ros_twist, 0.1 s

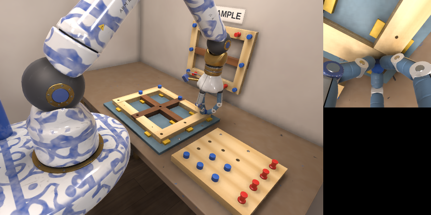R 535 -51 895, 0 0 -100, 100 0 0, 10, tips 0 -12 145, 11 7 145, -13 7 145. Base. Camera -27 -411 1276, 59 63 -51, 75 -65 6

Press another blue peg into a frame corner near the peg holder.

twist: {linear: {x: 0.001, y: 0.000, z: 0.026}, angular: {x: 0.00, y: 0.00, z: 0.00}}
gripper: {position: 0.007}
thumb: {thumb_x: 0.000, thumb_y: -0.085, thumb_z: 0.045}
index: {index_x: 0.102, index_y: 0.065, index_z: 0.066}
middle: {middle_x: -0.110, middle_y: 0.060, middle_z: 0.066}
cmd_vel: {linear: {x: 0.000, y: 0.000}, angular: {z: 0.00}}
